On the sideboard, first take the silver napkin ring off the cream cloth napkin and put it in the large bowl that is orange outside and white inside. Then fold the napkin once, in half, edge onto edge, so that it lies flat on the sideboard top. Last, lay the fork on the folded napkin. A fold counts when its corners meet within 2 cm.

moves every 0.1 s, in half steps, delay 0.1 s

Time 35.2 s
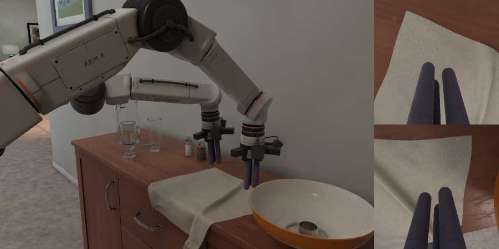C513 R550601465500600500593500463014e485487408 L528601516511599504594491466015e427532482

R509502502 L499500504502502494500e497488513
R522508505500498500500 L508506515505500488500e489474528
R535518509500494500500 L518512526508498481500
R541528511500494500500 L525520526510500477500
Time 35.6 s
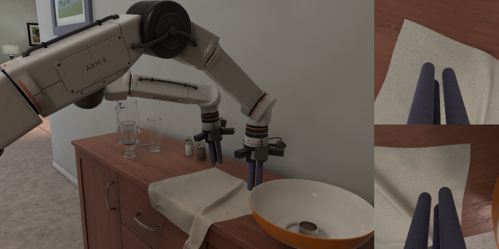C513 R553603466500600500593500464014e487490408 L530603518517598506593486466015e426528485

R530538508 L518532518506502484500
R513544503 L508542509501500493500
R502538501 L500540500
R500526503 L494526500503500497500
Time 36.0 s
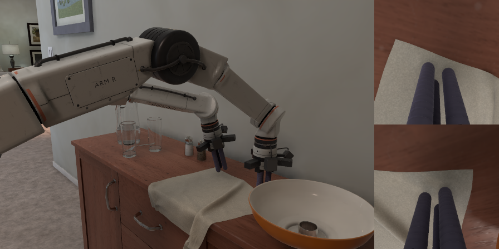C513 R559613467499600500594501466014e492504411 L535612522526596509591479465015e425535485

R507510514 L495510509502500494500
R518504526 L498502524504500493500
R524504534500500497500 L504502530505500491500
R525504535501500496500 L505502528506500490500e498520506
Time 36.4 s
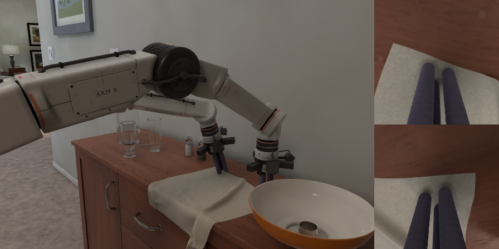C513 R563614472500600500594500466015e492514414 L537613526531594512590475465014e425539485

R525504535505500494500 L503502527505500488500e497514510
R527504536507500492500 L502502528503500490500e495512509
R527502536509500489500 L502502528506500490500e497512510
R527502536513500485500 L505502528506500490500e493508508
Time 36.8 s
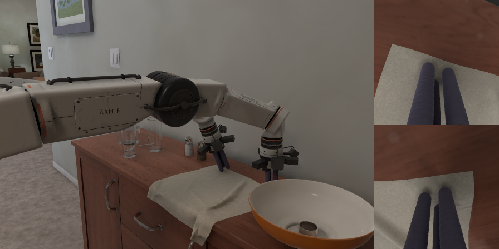C513 R570614480505600505594497466015e492528417 L539613533538591516588470463014e424540487

R528502538514500480500 L505500528505500488500e495508506
R527502536514500480500 L504500530508500488500e495512509
R527502536516500482500 L505500534506500487500
R527502536516500482500 L505500531506500487500e493512508
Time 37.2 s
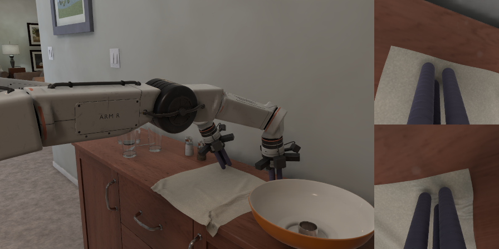C513 R577614489518597515593488465014e491530418 L542613540546587520585464462014e423542488

R527502539516500482500 L504500530509500487500e493502518
R525500535516500482500 L503500527508498488500e491500516
R511494518510500488500 L498492514505498491500e492476525
R496484502505500494500 L487484500
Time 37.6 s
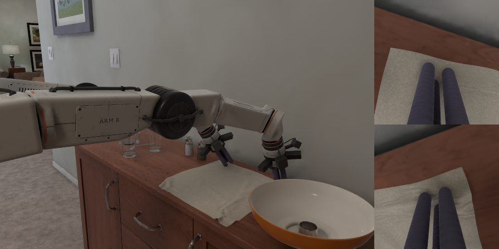C513 R583613496529593524591481464014e490531419 L544612545552582525583459461015e422538492

R490476494 L482476493
R486470488 L479470490
R480470483501500498504 L477468483500502500504
R470466477500500500500 L470466477499502502500
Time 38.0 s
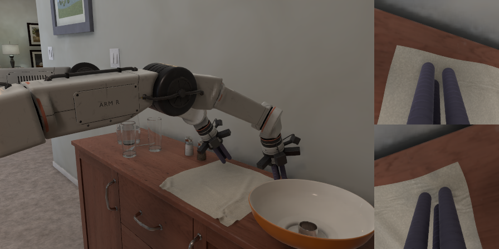C513 R581608494530592526591480463014e490516417 L541607544553581525582459460015e419521498

R462462470497500503500 L461464472496500505500
R458464466496500505509 L454464468496500507511
R443478453493500508500 L437480457493500515500
R426492439490500512509 L419496447489500522509
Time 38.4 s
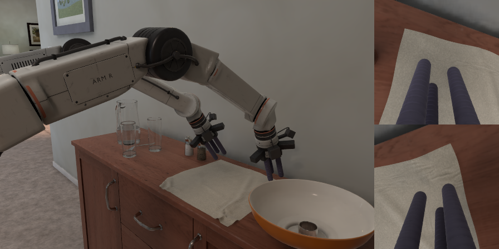C513 R571602486527593523591482464027e486497414 L531601536548585522584463462028e415503498

R417498431487500515500 L407502439488500526500e476452506
R414502429486500517508 L404504436487500528509e475458508
R414502429486500517500 L403504435487500528500e479464506
R415502427487500515509 L403504435487500528510
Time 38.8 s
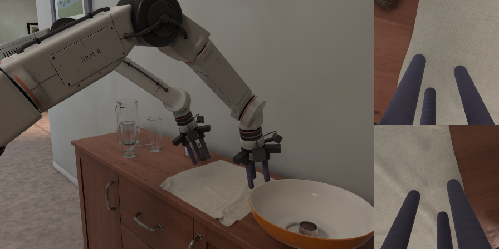C513 R553602471517598514593489465044e481482409 L511602523530594514590476464046e408489498

R414502426487500515500 L403504435485500529500
R415502427486500517507 L404504436485500529508
R418502432486500517500 L409504437487500528500e486486504
R424502438487500515503 L416502444488500526500e489492506
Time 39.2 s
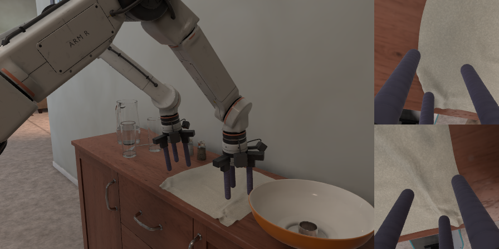C513 R535603455506600505594496466059e477472404 L490603509511599505594492466064e404481498

R443500453491500511500 L436502458490500521500
R464498472493500508500 L460500473494502513500
R480500486 L479500485
L494500495497500503503
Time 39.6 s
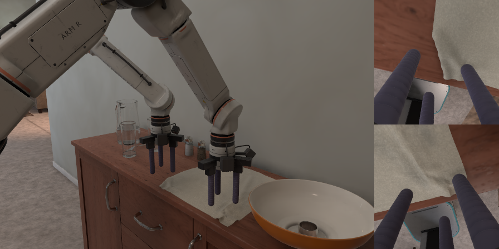C513 R526603448501600500594500466062e474468402 L480603502500600501594500466064e402479497

hold
hold
hold
hold
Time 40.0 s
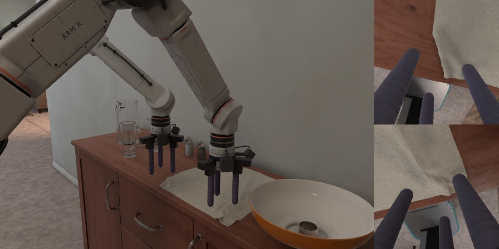C513 R526604448500600500594500466062e474469402 L481603502500600500594500466067e402480498

R498498499
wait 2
L489500498500500500494
L477502493500500500479
L461504490
L444508489501500498460
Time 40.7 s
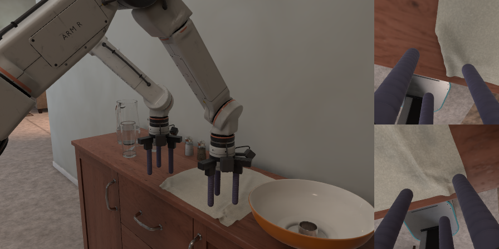C513 R526604448500600500594500466062e475469402 L478604501500600500594500466061e400477498

L426514484e475478508
L422520480500500500491e475480508
L429524481
L441524486499502502497
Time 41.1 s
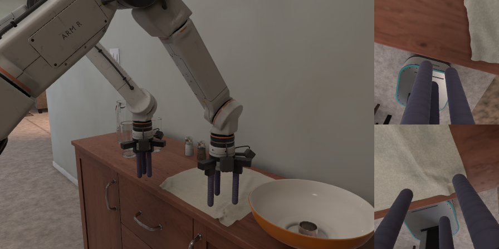C513 R526603448500600500594500466062e475469402 L462608498500600500594500466018e395471497

L458516490
L475510495500500500500
L487504497
hold
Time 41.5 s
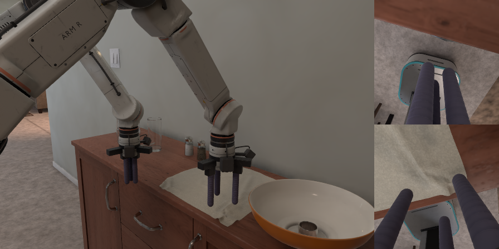C513 R526604448500600500594500466062e475469402 L455612496500600500594500465016e394470497

hold
hold
R498498499 L509496502500508500503
R498500499 L519496503500516500509
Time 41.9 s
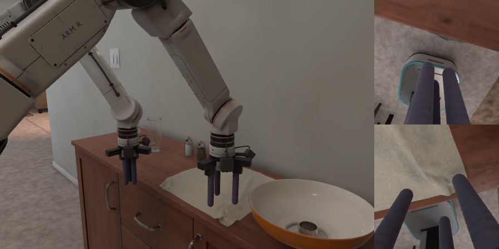C513 R526604448500600500594500466062e475469402 L455612496500600500593500463016e394470497

R500502497500502500500 L529496504500526500500
R503504497 L539494504500532500507
R503504497500502500500 L543492505500534500500
R501502496500502500500 L541494504500536500506
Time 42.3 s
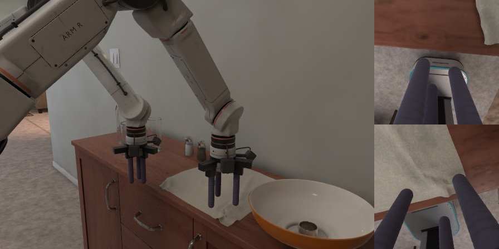C513 R527605447500600500594500465062e475469402 L463611497500600500582500443031e396475501

R500502497500502500500 L540494505500536500500e509536526
R500502497500502500500 L539492504501534498507e510536525
R501502498500504500500 L540492505500534497500e513536519
R500502497 L541494504498536499506e515538516
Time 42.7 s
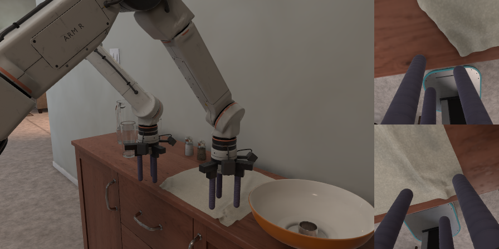C513 R528606447500600500593500463062e476470402 L473610498500600500564500423044e398482505

R500504497500502500500 L540494505500536500500e518538513
R501502496500502500500 L540492505501534498506e518536510
R501502496500502500500 L540494503501534498500
R500502497500502500500 L539494504500534500506
